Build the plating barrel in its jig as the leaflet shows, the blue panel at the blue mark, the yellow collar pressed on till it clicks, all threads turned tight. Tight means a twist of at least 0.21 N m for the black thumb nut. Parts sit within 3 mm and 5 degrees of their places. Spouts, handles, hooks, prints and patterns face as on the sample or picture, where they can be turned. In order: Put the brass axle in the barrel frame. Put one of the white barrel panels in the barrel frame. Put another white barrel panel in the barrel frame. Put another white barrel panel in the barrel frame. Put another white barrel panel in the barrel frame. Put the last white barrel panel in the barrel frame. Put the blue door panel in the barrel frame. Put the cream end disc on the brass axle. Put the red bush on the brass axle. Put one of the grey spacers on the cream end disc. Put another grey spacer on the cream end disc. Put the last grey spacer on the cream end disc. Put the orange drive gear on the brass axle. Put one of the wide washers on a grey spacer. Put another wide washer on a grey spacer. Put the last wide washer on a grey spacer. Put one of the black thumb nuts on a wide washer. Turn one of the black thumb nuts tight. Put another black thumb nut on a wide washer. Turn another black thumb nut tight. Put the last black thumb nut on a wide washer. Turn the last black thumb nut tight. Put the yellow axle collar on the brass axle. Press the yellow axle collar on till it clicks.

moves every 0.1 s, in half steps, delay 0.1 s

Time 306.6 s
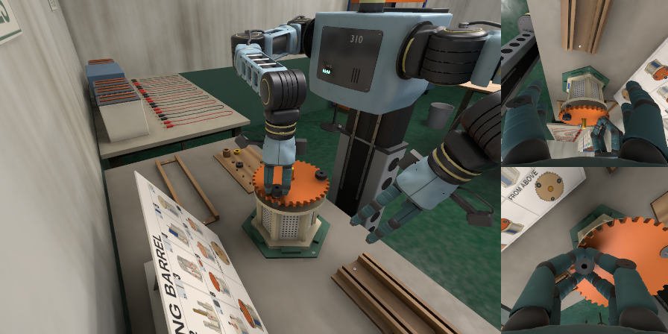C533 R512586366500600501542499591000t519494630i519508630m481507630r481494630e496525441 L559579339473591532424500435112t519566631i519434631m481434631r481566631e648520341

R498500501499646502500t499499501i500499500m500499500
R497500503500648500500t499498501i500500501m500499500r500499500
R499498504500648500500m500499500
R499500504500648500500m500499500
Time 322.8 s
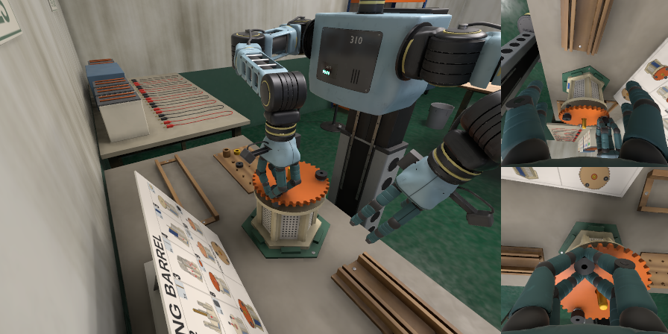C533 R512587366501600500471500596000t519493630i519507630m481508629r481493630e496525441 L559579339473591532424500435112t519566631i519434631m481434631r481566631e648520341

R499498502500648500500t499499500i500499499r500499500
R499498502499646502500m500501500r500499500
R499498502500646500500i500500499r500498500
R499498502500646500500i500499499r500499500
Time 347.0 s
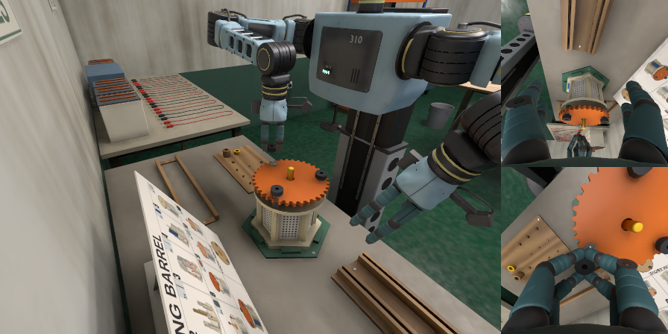C533 R513579400500600501504501400000t519495629i519507629m481506628r481493629e478515467 L559579339473591532424500435112t519566631i519434631m481434631r481566631e648520341

R503522497
Rt500503499i500494498m500495498r500506498
hold
hold
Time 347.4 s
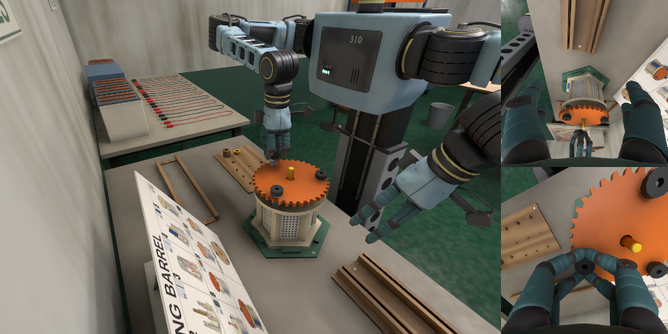C533 R513582399500600500517500401000t519495629i519507629m481507629r481493629e478516466 L559579339473591532424500435112t519566631i519434631m481434631r481566631e648520341

Ri500494497r500505497
Rt499503499i500495498m500496498r500505498
Rt499502499i500496498r500504498
Rm500497498r500503498
Ri500497498
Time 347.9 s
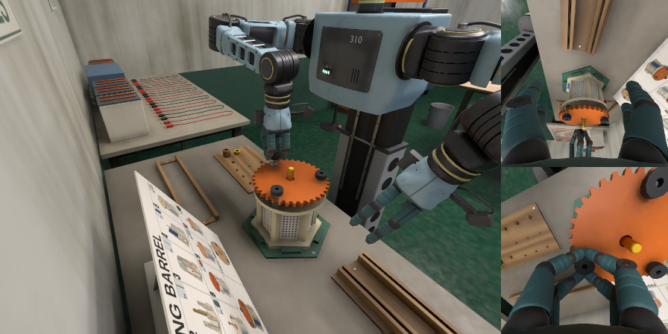C533 R513582399500600500516500401000t519494629i519507629m481507629r481493629e478516466 L559579339473591532424500435112t519566631i519434631m481434631r481566631e648520341

Rm500497499r500503499
Ri500495498m500496498r500505498
Rt500504498i500493497m500493497r500507497
R500506506
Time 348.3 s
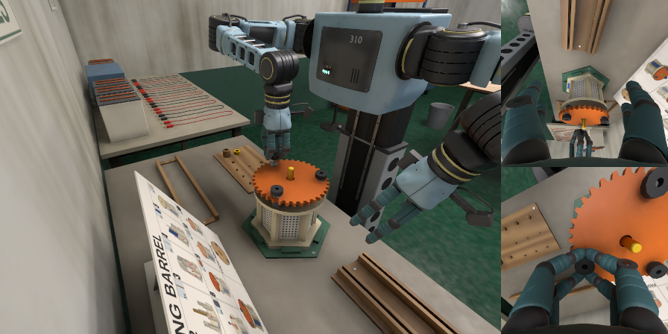C533 R513582399500600500516500401000t519495629i519508629m481507629r481493629e478516466 L559579339473591532424500435112t519566631i519434631m481434631r481566631e648520341

R500512508501500498500
R500518508
R498518506
hold
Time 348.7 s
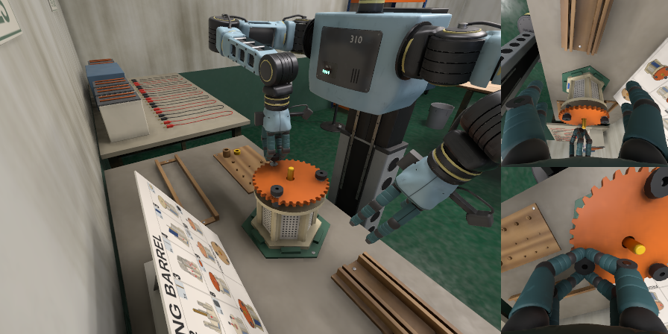C533 R513584399501600500516500401000t519495629i519507629m481507629r481493629e478517466 L559579339473591532424500435112t519566631i519434631m481434631r481566631e648520341

R499508504
Rt499504498i500492496m500493497r500507497
hold
R499500504t499505498i500490496m500491496r500509496
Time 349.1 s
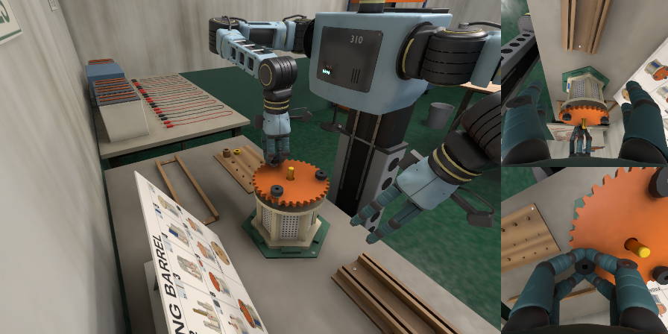C533 R513586399501600500516500401000t519495629i519508629m481507629r481493629e478518466 L559579339473591532424500435112t519566631i519434631m481434631r481566631e648520341

Rt499507497i500488495m500489495r500511495
R499500504500526500500i500487494m500488494r500512494
R499500504498572499500e499494502
R499500504498616499500i500489494m500489495r500510495
R499500504500642500500
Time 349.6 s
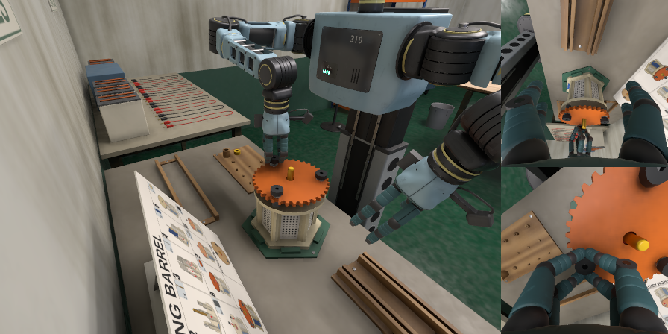C533 R513586399501600500486500401000t519495629i519507629m481507629r481494628e478517467 L559579339473591532424500435112t519566631i519434631m481434631r481566631e648520341

R499500502500652500500
R499500502500656500500t500506498i500490496m500490496r500509496
R499500502500656500500e503490495
R497500503500656500500
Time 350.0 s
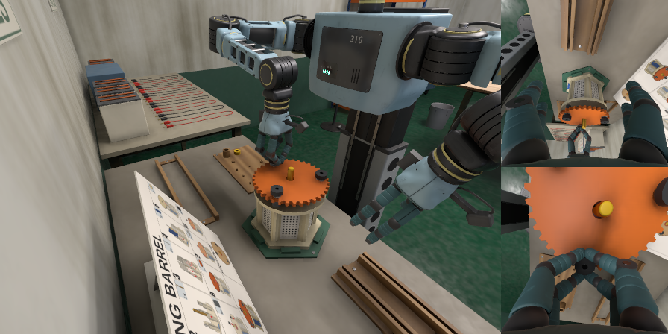C533 R513586399501600500415500447000t519495629i519507629m481507629r481494629e478517466 L559579339473591532424500435112t519566631i519434631m481434631r481566631e648520341

R497500503500654500500t499505497i500491496m500491496r500509496
R497502503500654500500t499503498i500493497m500493497r500507497
R497502503499654502500t499502499i500495498m500495498r500505498
R497502503499656502500i500496498m500496498r500504498
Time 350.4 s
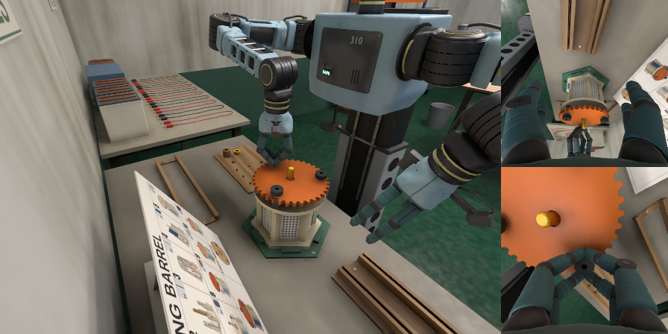C533 R513586399500600500405500531000t519494629i519506629m481506629r481493629e478516466 L559579339473591532424500435112t519566631i519434631m481434631r481566631e648520341

R497502503499656502500t500504498i500494497m500494497r500507497
R498502501500656500500m500493497
R498502501500656500500t500505498
R497500503500654500500i500492496m500492496r500509496e503490495
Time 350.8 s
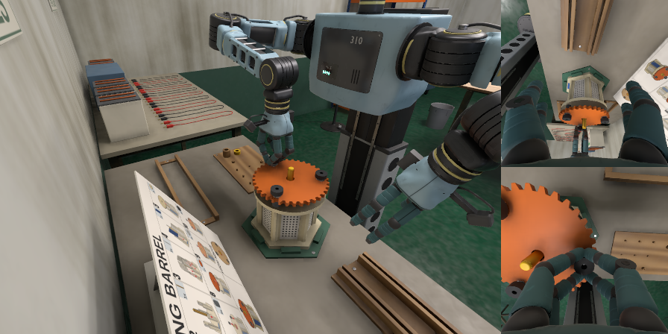C533 R513586399500600501463499593000t519494629i519506629m481506629r481493629e478515466 L559579339473591532424500435112t519566631i519434631m481434631r481566631e648520341

R497500503500654500500t499506498i500491496m500490496r500510496
R497502503499654502500
R497502503500656500500m500491496
R497502505500656500500t500505498i500492497m500492497r500508497
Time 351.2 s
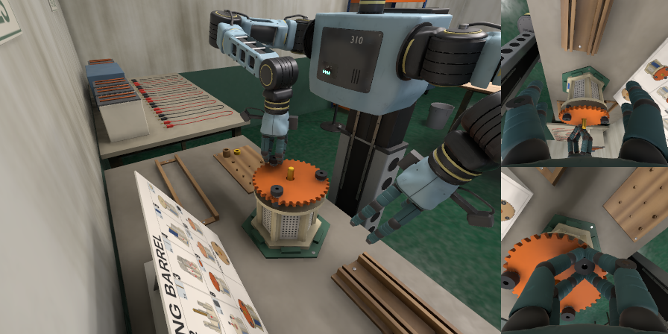C533 R513586399500600501557499582000t519494630i519506629m481507629r481494629e479514465 L559579339473591532424500435112t519566631i519434631m481434631r481566631e647520341

R497502505500656500500t500504498i500494497m500494497r500506497
R497502505502656501500t500502499i500496498m500495498r500504498
R498502506502654501500i500497499m500496499r500503499
R498502506500654500500t500501500i500497499m500496499r500502499
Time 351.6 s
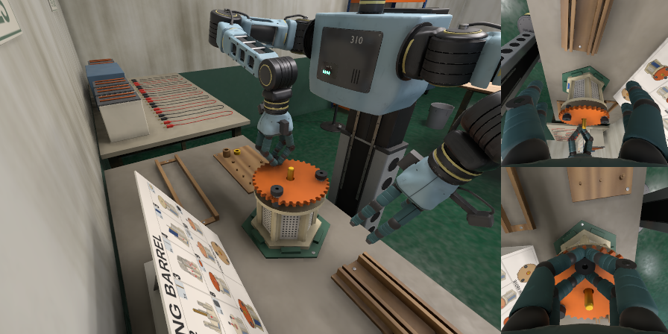C533 R513586399501600501598499519000t519494629i519507629m481508630r481494629e479513465 L559579339473591532424500435112t519566631i519434631m481434631r481566631e648520341

R498502506500654500500e502486499
R498502506500656500500
R500502506500630500500i500497499m500496499
R499502504500582500500t499500500i500498499m500497499r500501500
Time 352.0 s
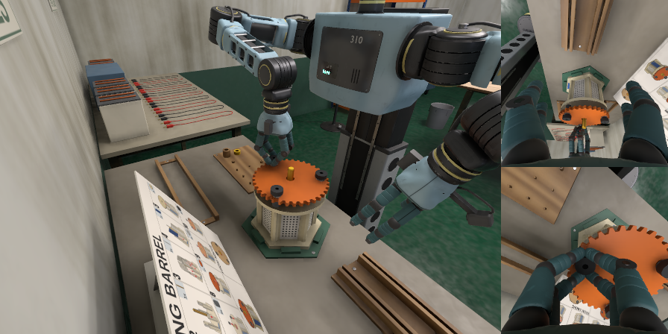C533 R513586399501600501579499439000t519494630i519508630m481508630r481494629e479511466 L559579339473591532424500435112t519566631i519434631m481434631r481566631e648520341

R499502504500538500500i500499499m500498499r500499500
Rt499499500i500499500m500499500r500499501
Ri500501500r500498501
Ri500499500r500499500
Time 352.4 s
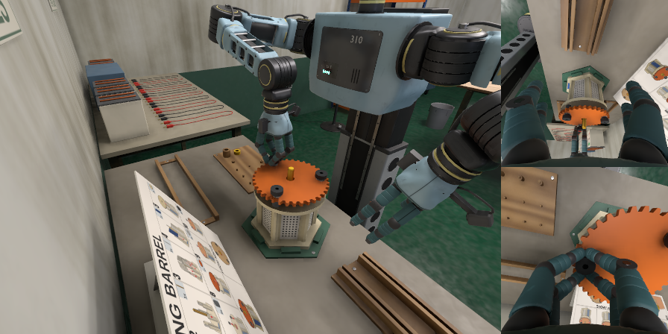C533 R513586399501600500568499426000t519494630i519508630m481508630r481493629e479511466 L559579339473591532424500435112t519566631i519434631m481434631r481566631e648520341

Rm500498499r500501500
Rt500497500i500501500m500501499r500498500
Rt500492501i500507501m500506500r500492501
R499502504500498500500t500488501i500511501m500510501r500488501
Rt500489502i500511502m500510502r500488502
R502500501499496502500t500494501i500510501m500510502r500493501
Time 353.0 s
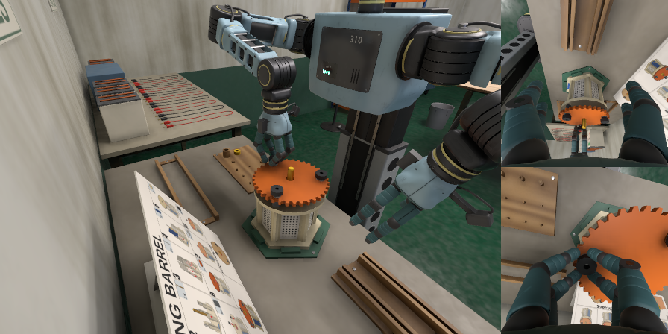C533 R513586400501600500568499427017t519483631i519516631m481515630r481484630e479511466 L559579339473591532424500435112t519566631i519434631m481434631r481566631e648520341

R504498501499486502500i500505500m500507501
R502498501499448502500i500501500m500502500
R501498502500404500500m500499500
R499500502500372500500
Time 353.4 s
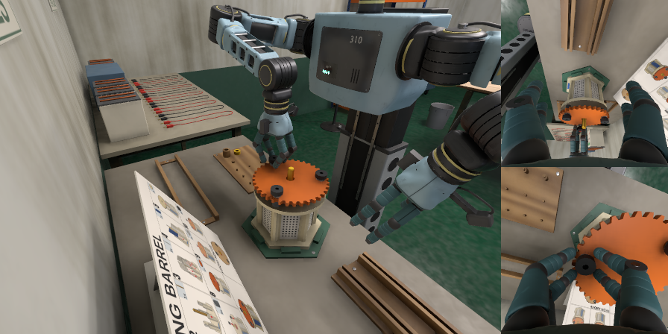C533 R513586399500600501584500445023t519481631i519520631m481520631r481481631e479511465 L559579339473591532424500435112t519566631i519434631m481434631r481566631e648520341

R499500504500358500500
R501500504500354500500
R501500502500352500500
R501498502500352500500
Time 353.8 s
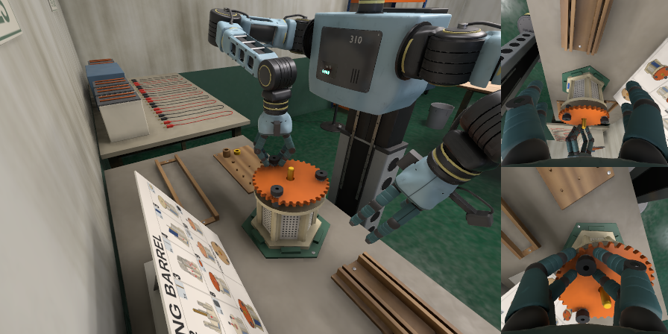C533 R513586399501600501594499534022t519481631i519520631m481519631r481481631e479513466 L559579339473591532424500435112t519566631i519434631m481434631r481566631e648520341

R501498502500352500500
R501500502500354500500
R501500502498354499500
R501500502498354499500
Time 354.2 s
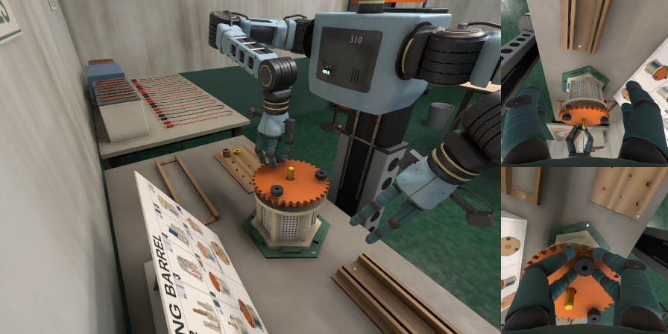C533 R513586399501600501538499593022t519481631i519520631m481519631r481481631e478515466 L559579339473591532424500435112t519566631i519434631m481434631r481566631e648520341

R501498504498352499500e499498502
R501498504500352500500
R499498502499352502500
R499500502500352500500
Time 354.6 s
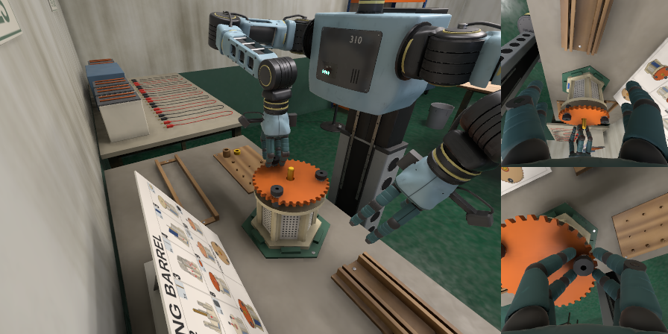C533 R513586399500600501465499594022t519481631i519519631m481519631r481481631e478515466 L559579339473591532424500435112t519566631i519434631m481434631r481566631e648520341

R501500502500352500500
R501500502500354500500
R501498502498354499500
R501500502498354499500
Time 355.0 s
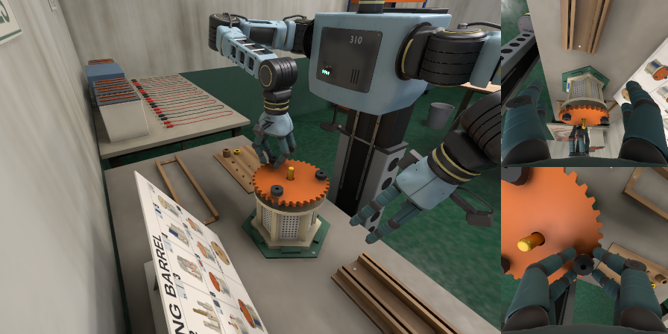C533 R513586399500600501407500537022t519481631i519519631m481519631r481481631e478516466 L559579339473591532424500435112t519566631i519434631m481434631r481566631e648520341

R499500504500352500500
R499500504500352500500
R499498504500352500500
R501498502500354500500
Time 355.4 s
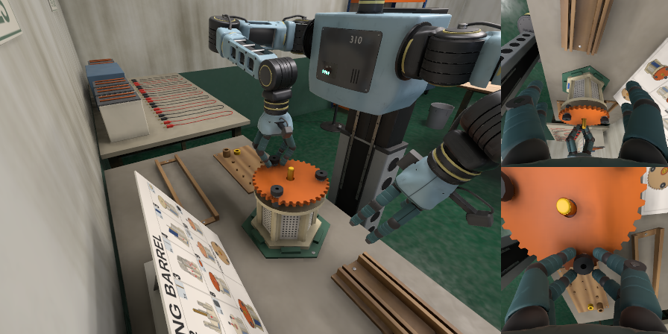C533 R513586399500600501411501455022t519481631i519519631m481519631r481481631e478517466 L559579339473591532424500435112t519566631i519434631m481434631r481566631e648520341

R501498502500354500500
R501500502500354500500e500496500
R499500502500352500500
R499500502500352500500
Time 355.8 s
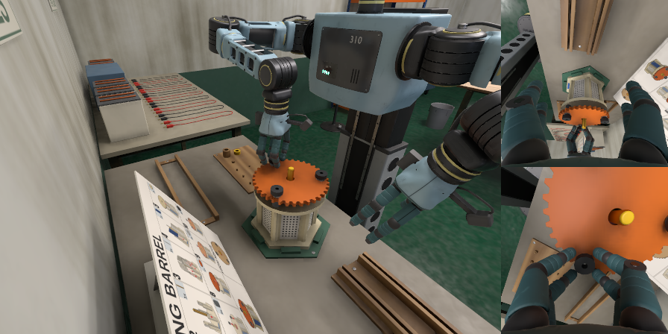C533 R513586399500600500485500401022t519481631i519519631m481519631r481481631e478517466 L559579339473591532424500435112t519566631i519434631m481434631r481566631e648520341

R501498502500360500500
R501498502500400500500
R501498502500444500500
hold
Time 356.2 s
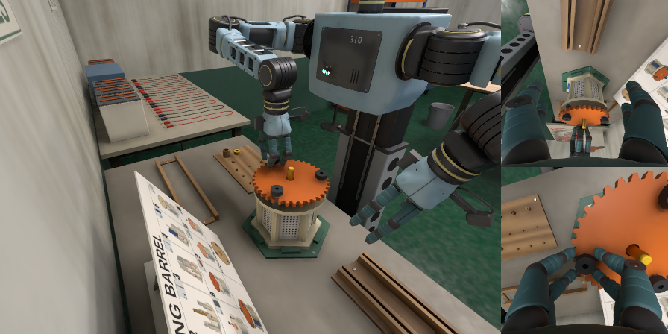C533 R513586399500600500537500407022t519481631i519519631m481519631r481481631e478517466 L559579339473591532424500435112t519566631i519434631m481434631r481566631e648520341

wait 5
R501500504
hold
hold
hold
Rt500506500i500495500m500495500r500505500
R501498502500502500500
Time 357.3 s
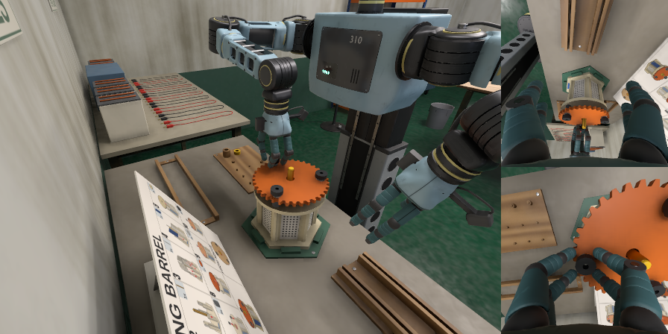C533 R513586400500600501539500408022t519481631i519519631m481519631r481481631e478517466 L559579339473591532424500435112t519566631i519434631m481434631r481566631e648520341

Rt500506500i500495500m500495500
Rt500506500i500495500m500495500r500505500
R501500502500502500500t500504500i500495500m500495500r500505500
Ri500495500
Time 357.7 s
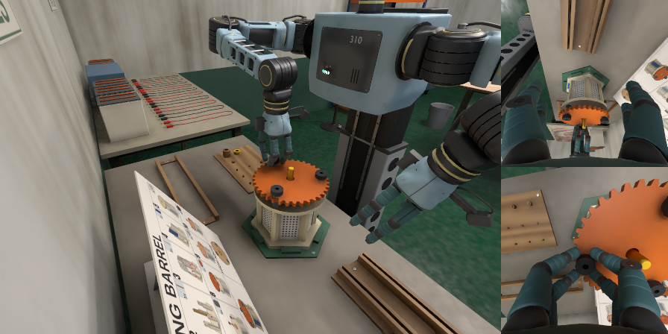C533 R513586399500600501538501407008t519490631i519514631m481512631r481487631e478517466 L559579339473591532424500435112t519566631i519434631m481434631r481566631e648520341

R501500502500508500500t500504498i500493498m500494498r500505498
R499500502500518500500t500508496i500488494m500489494r500510495
R499500502500558500500
R499498504498598499500t500505498i500492496m500492496r500507497
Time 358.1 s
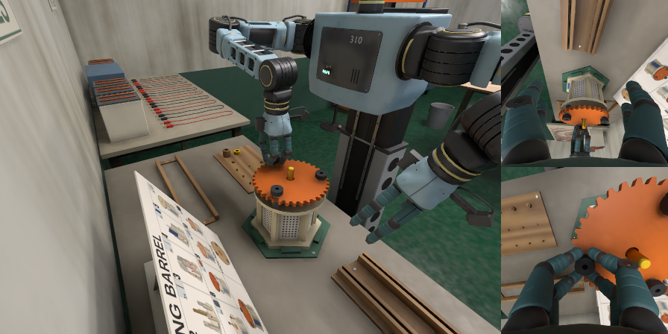C533 R513586399501600501532501405002t519492630i519511630m481509630r481491630e478518466 L559579339473591532424500435112t519566631i519434631m481434631r481566631e648520341

R499498504498630501500t500507497i500489495m500491496r500509496
R501498504499642502500t499510496i500484493m500486494r500512495
R499498504500646500500t499512494i500481491m500484492r500514493
R499498504500646500500m500484492e500494500
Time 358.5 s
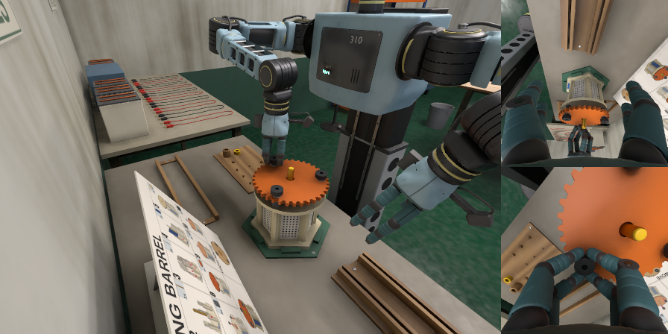C533 R513586399500600501463501407000t519494630i519508629m481507629r481494629e478518466 L559579339473591532424500435112t519566631i519434631m481434631r481566631e648520341

R499496504498646499500t499509496i500487494m500487494r500511495
R499496504500648500500t499507497i500490495m500489495r500509496
R499496504500648500500t499506497m500490495
R499498504500648500500t499506498i500491496m500491496r500508497
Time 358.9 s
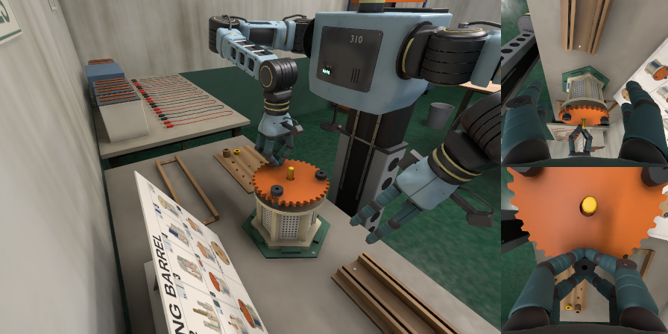C533 R513586399501600501406501465000t519494630i519507629m481506629r481494629e478517466 L559579339473591532424500435112t519566631i519434631m481434631r481566631e648520341

R499498504499646502500t499505498i500493497m500493497r500506497e503488497
R499498504499646502500i500494497m500494497
R499498504500646500500t499504498i500495498m500495498r500504498
R499498504500646500500i500496499m500496499r500503499
